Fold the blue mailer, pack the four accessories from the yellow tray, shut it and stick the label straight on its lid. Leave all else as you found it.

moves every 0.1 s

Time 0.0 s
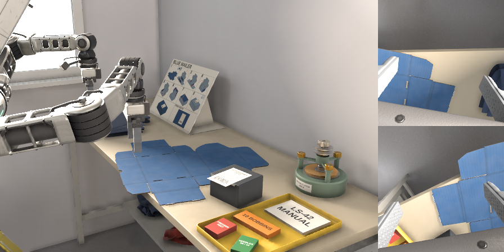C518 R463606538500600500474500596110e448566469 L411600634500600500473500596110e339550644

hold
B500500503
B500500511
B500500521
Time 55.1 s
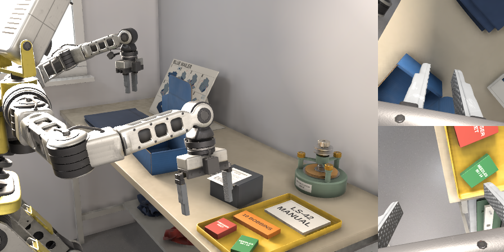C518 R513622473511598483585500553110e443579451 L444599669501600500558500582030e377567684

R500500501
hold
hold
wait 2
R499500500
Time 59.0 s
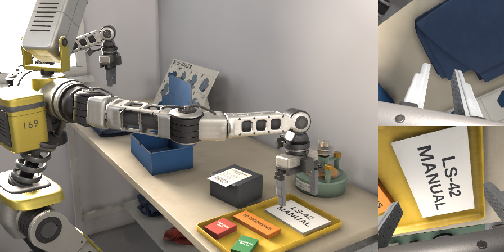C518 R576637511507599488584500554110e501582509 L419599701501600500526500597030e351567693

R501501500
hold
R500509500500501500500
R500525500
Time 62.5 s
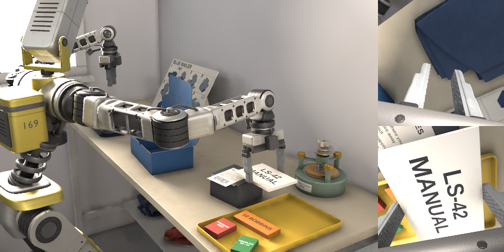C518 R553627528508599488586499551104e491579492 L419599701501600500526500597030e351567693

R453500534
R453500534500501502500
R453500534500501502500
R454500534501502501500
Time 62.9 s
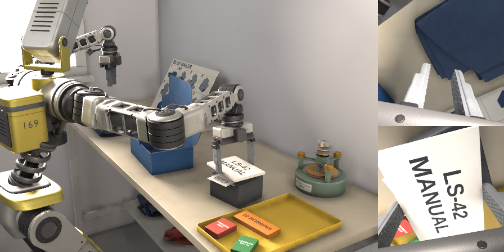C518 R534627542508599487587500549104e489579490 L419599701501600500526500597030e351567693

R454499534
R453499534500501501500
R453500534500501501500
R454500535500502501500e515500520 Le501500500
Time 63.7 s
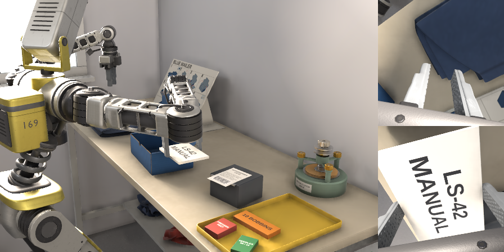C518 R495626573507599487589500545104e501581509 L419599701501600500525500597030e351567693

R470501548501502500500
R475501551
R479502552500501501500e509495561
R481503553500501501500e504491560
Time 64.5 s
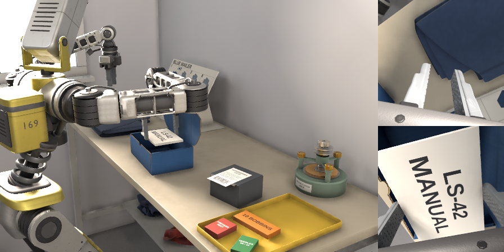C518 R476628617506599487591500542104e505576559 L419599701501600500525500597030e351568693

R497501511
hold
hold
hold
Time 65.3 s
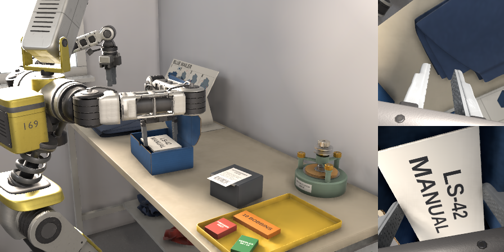C518 R476636620506599487591500542104e504580562 L419599701501600500526500597030e351568693

R500542501
R500532500
R500521500
R500510500
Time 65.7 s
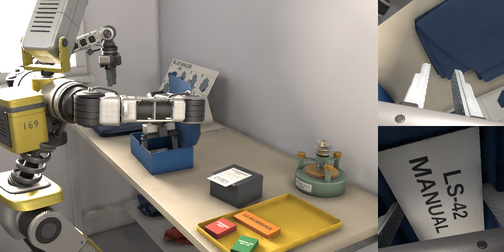C518 R476650620506599487591500542104e503587562 L419599701501600500526500597030e351568693

R500503500500500500510
hold
hold
hold
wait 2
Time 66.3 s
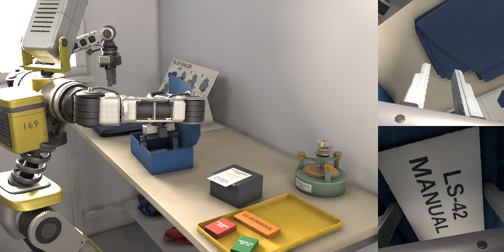C518 R476651620506599487591500542110e503587562 L419599701501600500526500597030e351568693

R500477500
R501454499500500500460
R502446494500500500460
R504453485500500500460
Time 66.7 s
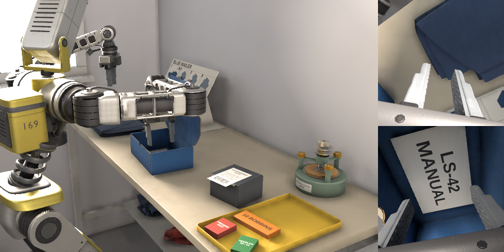C518 R477633618506599488591500542070e504580561 L419599701501600500525500597030e351568693

R509470469501499500485
R514488455501497501500
R516498448501497501500
R516499447501497501500
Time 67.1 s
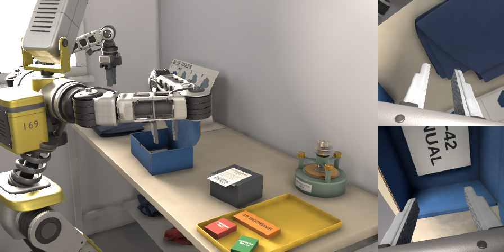C518 R482627599506599490589499545062e507577542 L419599701501600500526500597030e351568693

R517500447500497501500e496499436
R518500448500497501500
R520500449501498501500
R522501450501498501500
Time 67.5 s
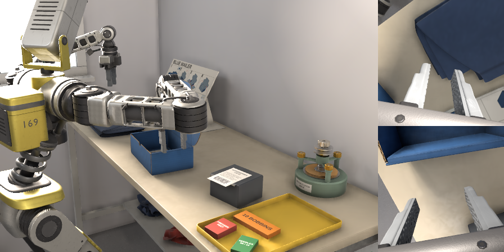C518 R491627577505600492588500548062e503577514 L419599701501600500526500597030e351567693

R526500452501497501500
R529501453501497501500
R531501455500497501500
R532501456500497501500e470504465
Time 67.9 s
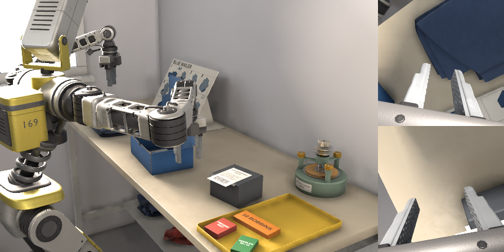C518 R503627557503600494585500552062e490578491 L419599701501600500525500597030e351567693

R534501457501497500500e472503471
R534501457501497500500e475502476
R533501457501497501500e479501482
R533501457501498501500e482501485
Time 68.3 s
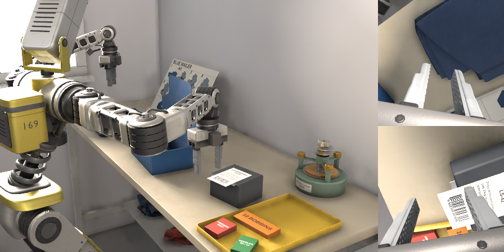C518 R518628538502600496583500556062e478579480 L419599701501600500526500597030e351568693

R534501457501498500500e486501489
R534502457501497500500e491500493
R533502457501497501500e495500496
R533501457501497501500e499500499
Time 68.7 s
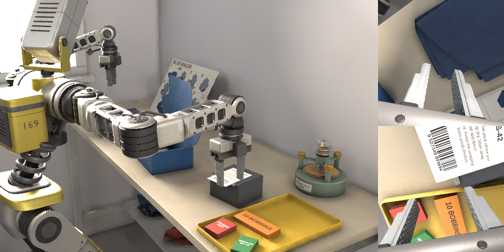C518 R532628519501600499581500559062e474579477 L419598701501600500526500597030e351568693

R534502457500497500500e503500501
R533506459500497500500e507500504
R528519466501498500500e508500505
R521529475500498500500e508500505
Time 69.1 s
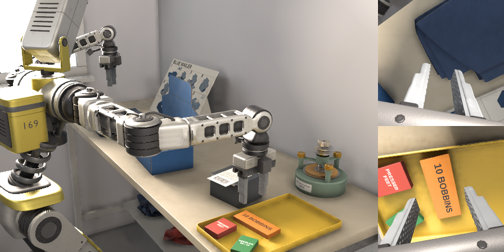C518 R545634502500600500579500561062e476579479 L419599701501600500526500597030e351568693

R511522487e505500504
R504508496e502500501
Re500500500
hold
hold
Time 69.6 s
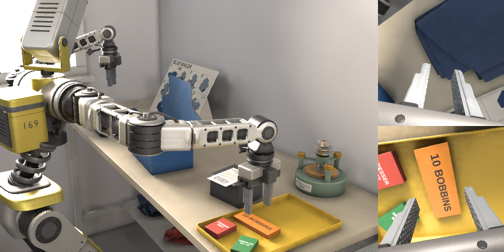C518 R547638500500600500578500562062e478579480 L419599701501600500525500597030e351568693

hold
R500516501501500500500
R500531502
R500532501
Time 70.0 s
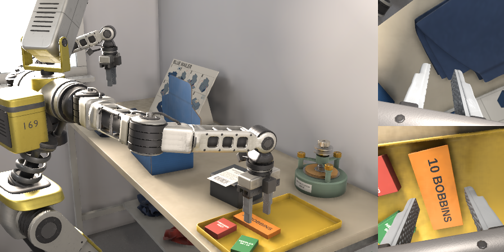C518 R547646501500600500578500562062e478579480 L419599701501600500526500597030e351568693

R500523500
R499512500
hold
hold
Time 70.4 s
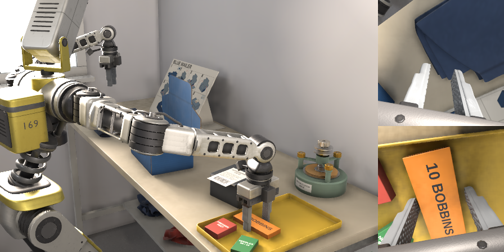C518 R547651501500600500578500562062e479579481 L419599701501600500526500597030e351568693

R500500500500500500460
R501500500500500500460
R501500500500500500460
R500500500500500500490
R500500500500500500490
R500500500500500500490
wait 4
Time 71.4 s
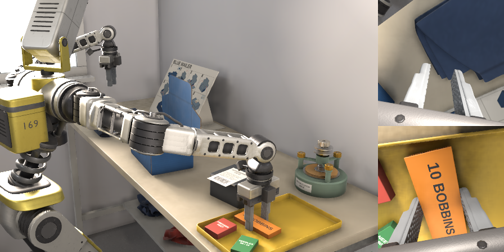C518 R547651501500600500578500562049e479579481 L419599701501600500526500597030e351568693

R500477500
R499455502500499500500
R493449508500497500500
R487456516500494500500e494502494
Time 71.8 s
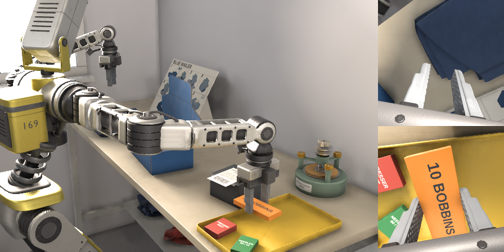C518 R546636502500600500577499564049e477579479 L419599701501600500526500597030e351568693

R478470527500490500500e493503494
R471484537500487501500e493501494
R468493542500485501500e496500497
R467498543500485501500e498500499
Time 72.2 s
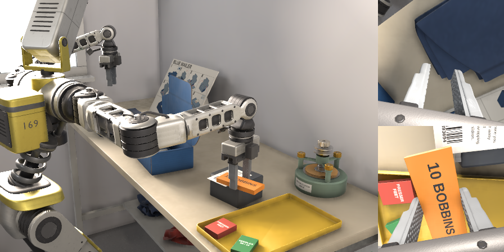C518 R535627517501600500564500577049e474579477 L419598701501600500526500597030e351568693

R466499543500485501500e501500501
R467499543501484501500e504500503
R467499543501484500500e508500506
R467499543501484500500e512500509
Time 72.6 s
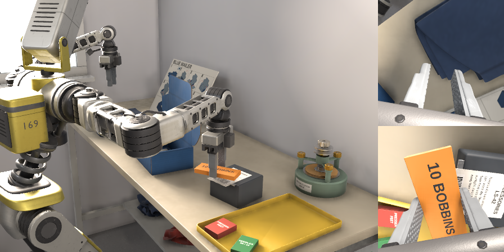C518 R520626535501600500545500589049e476579478 L419599701501600500526500597030e351568693

R467499543500485501500
R467499543500485501500
R467499543500485501500
R467498543501485500500
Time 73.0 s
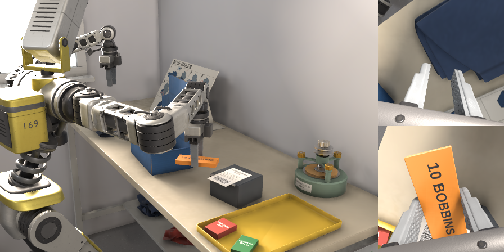C518 R508626551500600500526500597049e484579485 L419599701501600500526500597030e351568693

R468499543501485500500
R469499544500485501500
R471499545500486501500e530495543 Le500499500
R474500546501487500500e527494548
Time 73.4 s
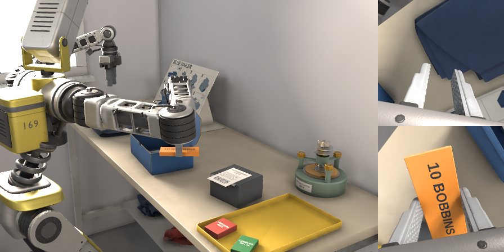C518 R493626573500600500501500600049e497578501 L419599701501600500526500597030e351568693

R477500548501488500500e525496551
R479501549500489500500e521497558
R481501550500490500500e516497559
R483501550501490500500e510499557
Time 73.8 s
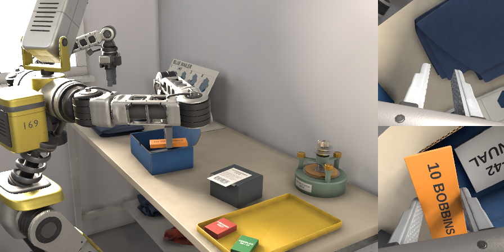C518 R484626591500600500486500599049e506576526 L419599701501600500525500597030e351568693

R483501551501490500500e505498557
R483502551501490500500e500497556
R483501551501491500500e495499556
R483501550501491500500e491501554
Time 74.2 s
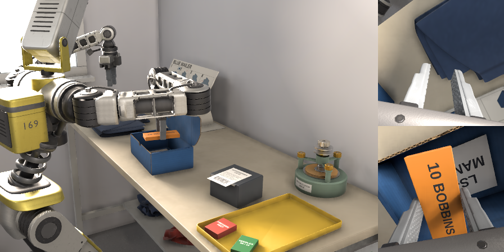C518 R476627616500600500470500596049e506576550 L419599701501600500525500597030e351568693

R483501550501490500500e487499552
R485501547501491500500
R491501530501494500500
hold
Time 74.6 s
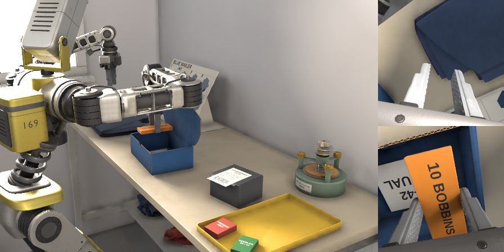C518 R469627634500600500459500591049e501576569 L419599701501600500525500597030e351568693

hold
hold
hold
hold
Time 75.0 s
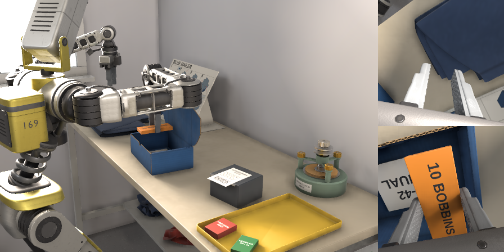C518 R470627634500600501459499591049e501576569 L419599701501600500526500597030e351568693

R500517499499500500500
R500535499
R500543499499500500500
R500539500
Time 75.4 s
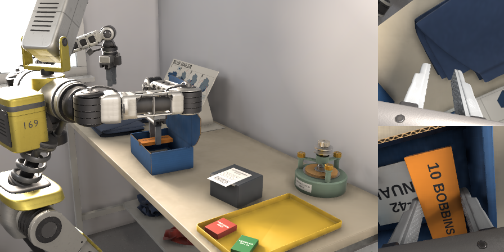C518 R470641634500600499459501591049e501582569 L419599701501600500526500597030e351568693

R500530500
R500519500
R500508500
R500503499500500500510
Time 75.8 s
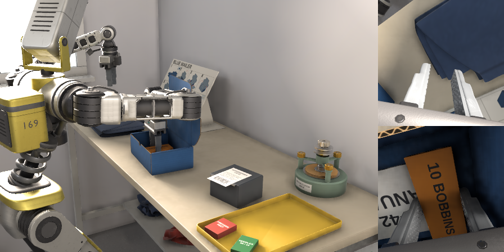C518 R470648634500600500459500591049e501586569 L419599701501600500526500597030e351568693

R500500500500500500506
R500500500
hold
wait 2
R500477500
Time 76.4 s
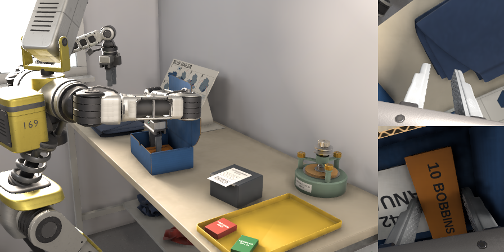C518 R470648634500600499459501591055e501586569 L419599701501600500526500597030e351568693

R501455499500501500525
R503449492500502500500
R506458482500503500500
R510474468500505500500
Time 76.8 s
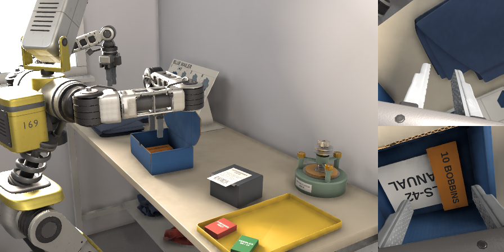C518 R472628628500600500462500592080e503577565 L419599701501600500526500597030e351568693

R515490456499507500500
R517498450499507500500
R517500449500508500500
R517500449500508500500
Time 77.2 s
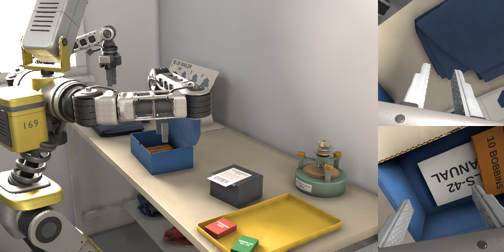C518 R479627607500600501473500596080e507577544 L419599701501600500526500597030e351568693

R517499449499508500500
R517499449499508500500e493499442
R517500450499508500500e488498442
R518500450499508500500
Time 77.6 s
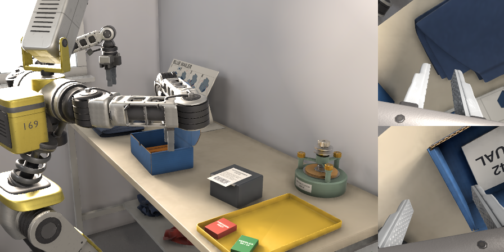C518 R485626588501600500483500599080e504577519 L419599701501600500525500597030e351568693

R519500450499508501500
R520500451500508500500
R520500451500508500500
R521500451499509500500
